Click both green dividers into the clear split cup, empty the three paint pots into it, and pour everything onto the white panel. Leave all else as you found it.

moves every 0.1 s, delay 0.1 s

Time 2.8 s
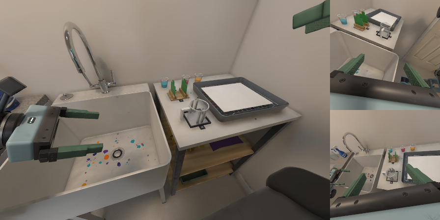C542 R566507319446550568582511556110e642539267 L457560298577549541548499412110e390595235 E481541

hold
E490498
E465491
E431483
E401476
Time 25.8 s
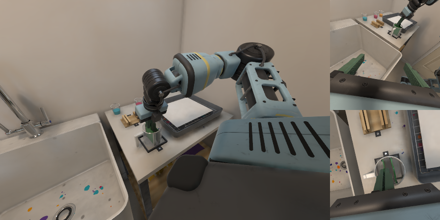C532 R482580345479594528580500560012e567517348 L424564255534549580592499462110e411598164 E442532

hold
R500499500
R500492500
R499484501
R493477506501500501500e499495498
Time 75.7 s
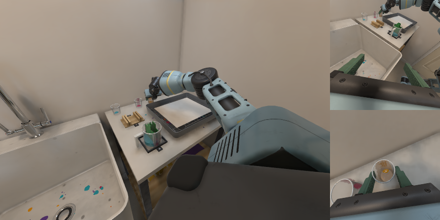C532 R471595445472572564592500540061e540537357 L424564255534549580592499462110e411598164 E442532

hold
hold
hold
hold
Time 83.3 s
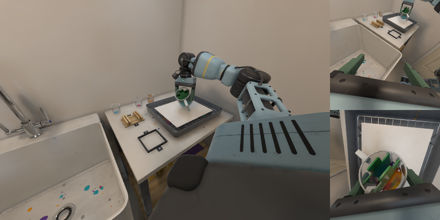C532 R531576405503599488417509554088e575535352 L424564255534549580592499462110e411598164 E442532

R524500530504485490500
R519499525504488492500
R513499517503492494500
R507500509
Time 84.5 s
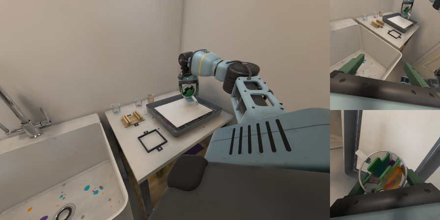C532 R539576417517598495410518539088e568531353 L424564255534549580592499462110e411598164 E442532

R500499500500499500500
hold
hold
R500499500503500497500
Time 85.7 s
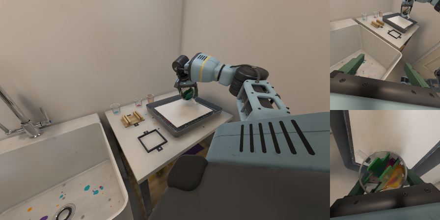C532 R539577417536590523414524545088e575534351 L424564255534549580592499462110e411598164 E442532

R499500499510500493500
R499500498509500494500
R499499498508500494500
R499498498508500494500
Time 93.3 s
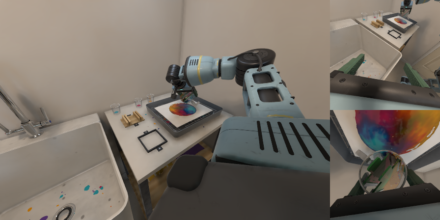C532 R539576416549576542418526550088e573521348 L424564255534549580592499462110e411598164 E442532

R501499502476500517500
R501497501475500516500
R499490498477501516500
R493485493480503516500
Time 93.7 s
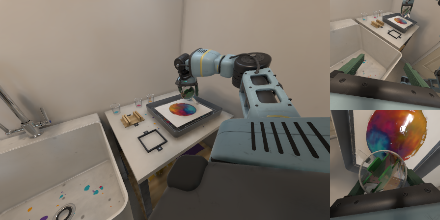C532 R539575416525597505411520541088e570524350 L424564255534549580592499462110e411598164 E442532

R480488475486511516500
R466494458492520516500
R460499450494524516500e535524495
R459502447494525516500
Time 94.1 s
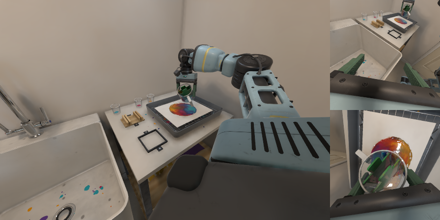C532 R527572402499599488420506560088e576528350 L424564255534549580592499462110e411598165 E442532

R459504448494526516500
R457504448494526516500
R457503449494526517500
R457502450494526517500e504564496
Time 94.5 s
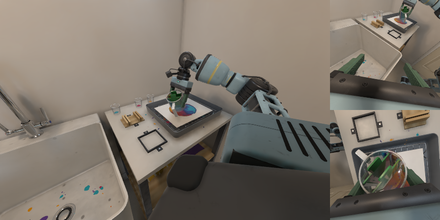C532 R509574380470594486448496585088e585552349 L424564255534549580592499462110e411598164 E442532

R458502451494525516500e503551493
R459502451495525516500
R462504454495524516500
R465507458495522515500
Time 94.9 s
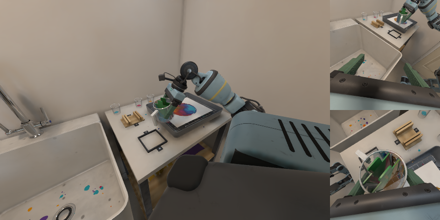C532 R493575360445583494483495598088e586571345 L424564255534549580592499462110e411598165 E442532

R471512466496518512500
R478517474497514509500
R486523482498509506500
R491526489499505504500
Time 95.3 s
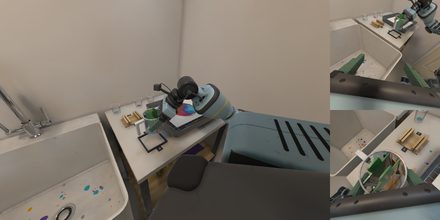C532 R484581349434575503503499600088e586578343 L424564255534549580592499462110e411598164 E442532

R496525495499503503500
R499521498500501501500
R500512499
hold
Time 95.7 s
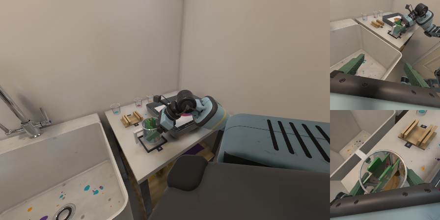C532 R482591347432573505506499600088e587587338 L424564255534549580592499462110e411598164 E442532

hold
hold
hold
R500500500
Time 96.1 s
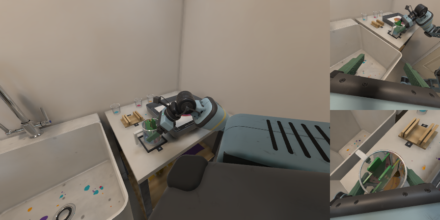C532 R482591347432574505506499600088e587587338 L424564255534549580592499462110e411598164 E442532

R500502500
R500504500499500501500
R500505500
R500505500
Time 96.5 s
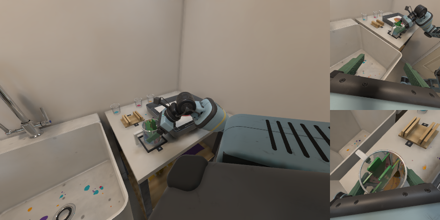C532 R482592347432573504506500600088e587588337 L424564255534549580592499462110e411598164 E442532

R500505500
R500504500
R500504500
R500504500
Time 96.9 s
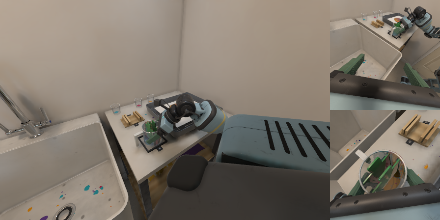C532 R482595347432573504506500600088e588590336 L424564255534549580592499462110e411598164 E442532

hold
R500500500
hold
hold
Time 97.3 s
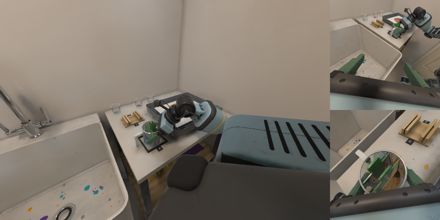C532 R482595347432573504506500600088e588590336 L424564255534549580592499462110e411598164 E442532

hold
hold
hold
hold
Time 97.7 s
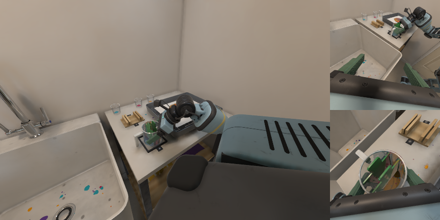C532 R482595347432573504506500600088e588590336 L424564255534549580592499462110e411598164 E442532

R500500500500500500516
hold
hold
hold
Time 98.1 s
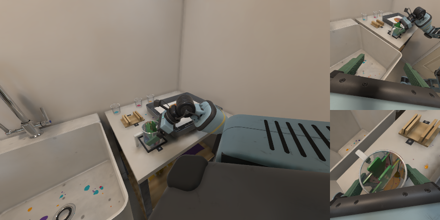C532 R482595347432573505506500600104e588590336 L424564255534549580592499462110e411598164 E442532

hold
R505495499
R510487499
R512478499
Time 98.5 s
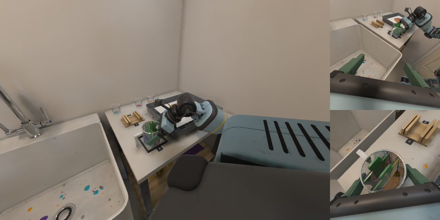C532 R483593347432573504506500600104e588590335 L424564255534549580592499462110e411598164 E442532

R511470499
R507461500499502498500
R504453501499503495500
R499456501499506491500
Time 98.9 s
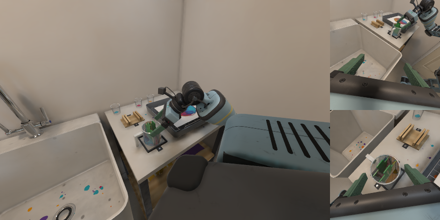C532 R487576347434575505509501600104e587579342 L424564255534549580592499462110e411598164 E442532

R495465501498509487500
R494475502497511486500
R494480503497511486500
R495486502498510488500
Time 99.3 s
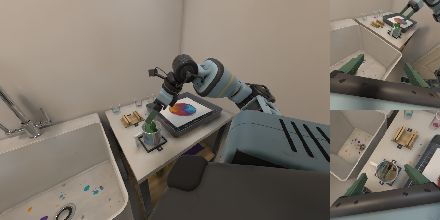C532 R485564348452587511524501597104e585541348 L424564255534549580592499462110e411598164 E442532

R496490501499507491500
R497494500499504496500e493471495
hold
R500499501500500500500
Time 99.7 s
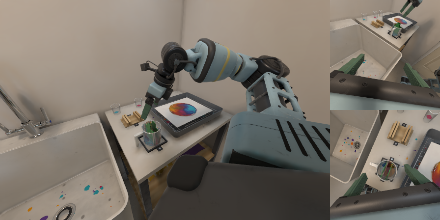C532 R484561348460591513531500595104e582526346 L424564255534549580592499462110e411598164 E442532

hold
hold
hold
hold
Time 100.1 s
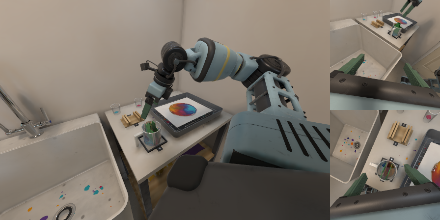C532 R484561348460591513531500595104e581525346 L424564255534549580592499462110e411598164 E442532

hold
hold
hold
hold
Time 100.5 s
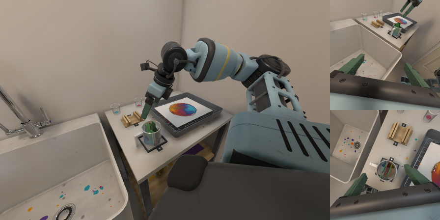C532 R484561348460591513531500595104e581526346 L424564255534549580592499462110e411598164 E442532

hold
hold
hold
hold
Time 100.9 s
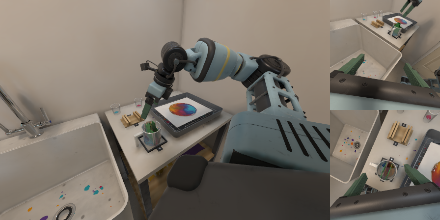C532 R484561348460591513531500595104e581526346 L424564255534549580592499462110e411598164 E442532

hold
hold
hold
hold
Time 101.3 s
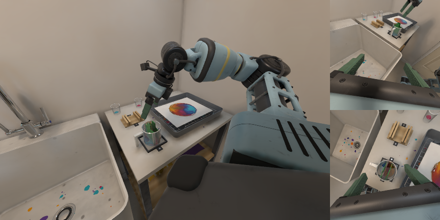C532 R484561348460591513531500595104e581526346 L424564255534549580592499462110e411598164 E442532

done
